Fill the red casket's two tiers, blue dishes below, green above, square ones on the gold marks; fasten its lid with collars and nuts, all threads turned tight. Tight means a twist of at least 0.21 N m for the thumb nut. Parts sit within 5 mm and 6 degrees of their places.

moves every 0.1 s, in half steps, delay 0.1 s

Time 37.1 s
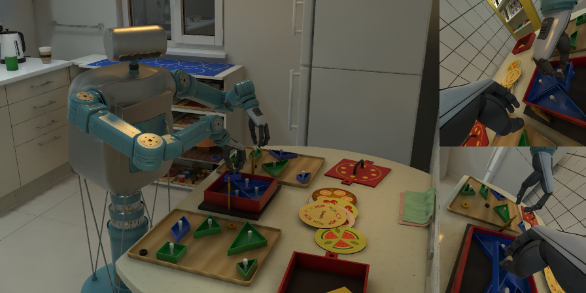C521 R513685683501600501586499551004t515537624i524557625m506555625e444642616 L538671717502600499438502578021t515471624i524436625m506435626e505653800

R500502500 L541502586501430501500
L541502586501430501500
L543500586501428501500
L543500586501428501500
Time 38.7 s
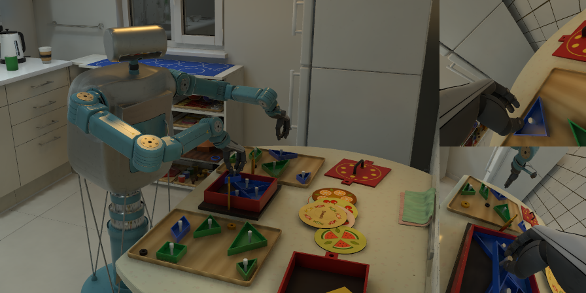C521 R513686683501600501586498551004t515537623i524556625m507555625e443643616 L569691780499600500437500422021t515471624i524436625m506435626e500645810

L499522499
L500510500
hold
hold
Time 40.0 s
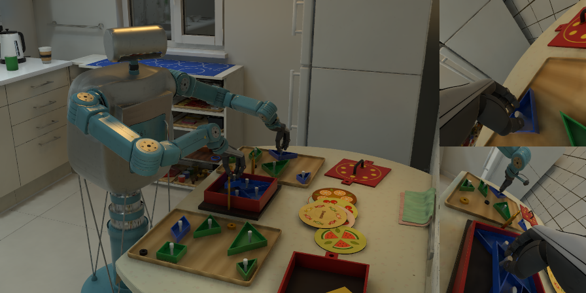C521 R512693683505600502587495548004t515537623i524556625m507555625e441646615 L569702779500600500437500422021t515471624i524436625m506435626e499650809

R500512500
hold
hold
hold
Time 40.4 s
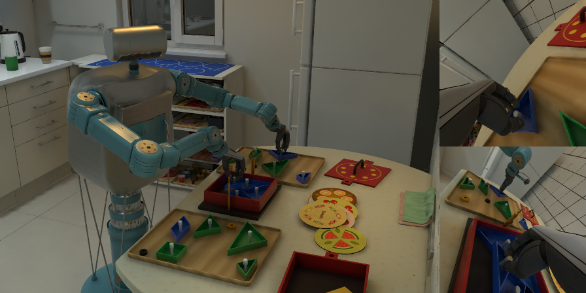C521 R512694683505600502587495548004t515537623i524556625m507555625e441647616 L569703779500600500437500423021t515471624i524436625m506435626e499650809

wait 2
R499502499 Lt500496500i500505500m500505500
R497506500
R499514501 Lt500496500i500505500m500505500
R500520500 Lt500496500i500505500m500506500
R500524500 Lt500496500i500505500m500505500
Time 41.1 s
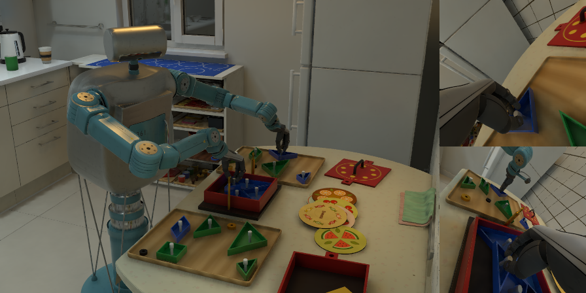C521 R512697684505600502587495549004t515537623i524556625m507555625e441649616 L569703779500600500437500423011t515467624i524441625m506441626e499650809

R500524500 Lt500496500i500505500m500506500
R500520500 Lt500501500i500506500
R500514500t501508498i498493498 Lt500498499i499501499m500502498
Lt501493498i499502499m500503498
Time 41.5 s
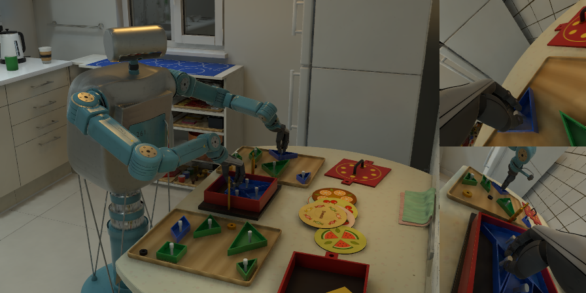C521 R512701684505600502587495548004t515537623i524556625m507555625e440651616 L569702779500600500437500423006t515466625i525445626m506445626e499650809

Lt501488496i498502498m500503497
Lt501488496i499504498m500504498
Rt501507498i499495498 Lt501489497i499505498m500505498
Rt502508498i498494498 Lt501491497
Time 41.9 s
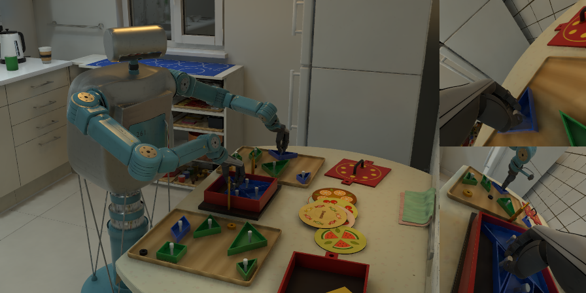C521 R512701684505600502587495548004t515536624i524556625m507555625e440651617 L569703779500600500437500423004t515464624i524444625m506444625e499650809

hold
hold
Rt501504499i500497499m500498500 L500484500
Rt500500499i501500500m500499500 L500464500
Rt500499500i500501500m500501500 L500432500
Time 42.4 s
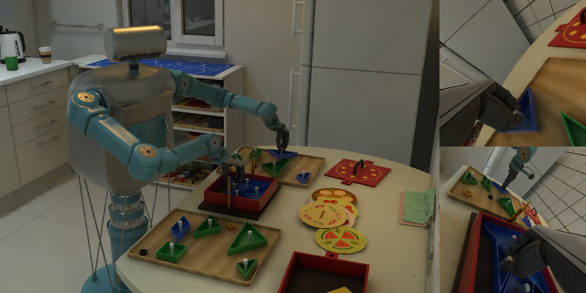C521 R512701684505600502587495548005t515536624i524557626m507556625e440651617 L569699779500600500437500423004t515464624i524445625m506444625e499648809

Rt500498500i500502500m500502500 L499404499
Rt500498500i500502500m500503500 L495388491499502501500e517440512
R500498500t500497500i500503500m500503500 L488388481e522404515
R500486500t500495500i500507499m500508499 L474406461500504500500e524404505
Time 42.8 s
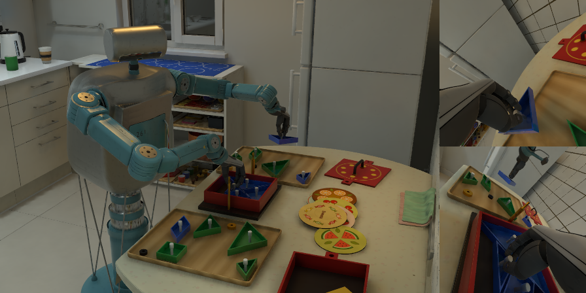C521 R512701683505600502587495548010t515533624i524559626m507558625e440651617 L568678777500600500436500423004t515464624i524445625m506444625e502635812

R500470500i500506500m500507500 L460426441501506501500
R496468493i500504500m500505500 L460452444500506500500
R488478484499498501500 L471476456500504500500e516516485
R485482476 L477490464500504500500e514504486
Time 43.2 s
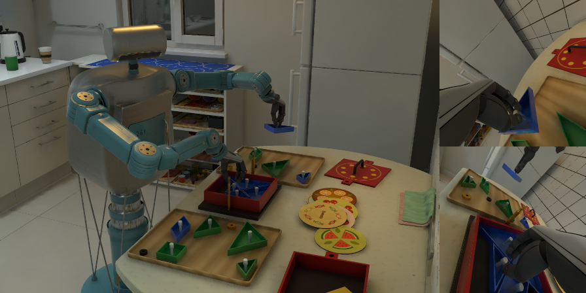C521 R511696682505600501587495549020t514530624i524565625m507565625e440648614 L561667767500600500433500426004t515464624i524445625m506444625e506631809

R484482474 L478490466499504501500e513488490
R482482476 L477490467499504501500e514474489
R482484476 L478492468500504500500e514470489
R481486471501498501500 L480494467500504500500e514470489
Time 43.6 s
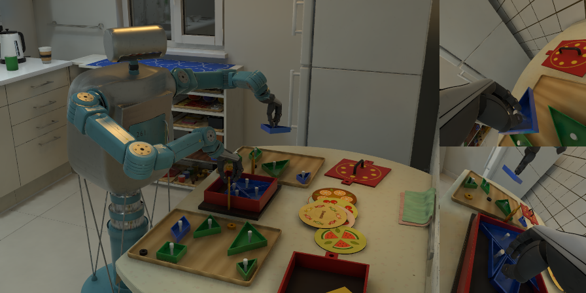C521 R508693677505600501587495549020t515529624i524565625m507565625e437647610 L556665760500600500431500427004t515464624i524445625m506444625e509628808

R477490467 L478494466e517470483
R474496464499498501500 L477496464499504501500e516476485
R475498463499498501500 L477498464e517478481
R477498464 L475498466500504500500e517474481
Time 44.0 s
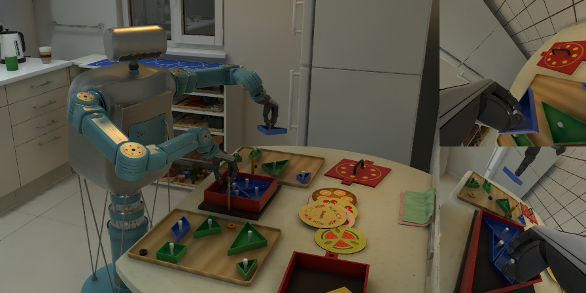C521 R502691669504600501586496551021t515529624i524565625m507565625e430644603 L551664752500600500429500429004t515464624i524445625m506444625e513622804

R473496460500498503500 L473496460500506500500e520472475
R456496434500496503500 L459498437500508500500e532464455
R438498410499494501500 L442498414501510501500e545454426
R430498395499494501500 L431498399501510501500e550446408
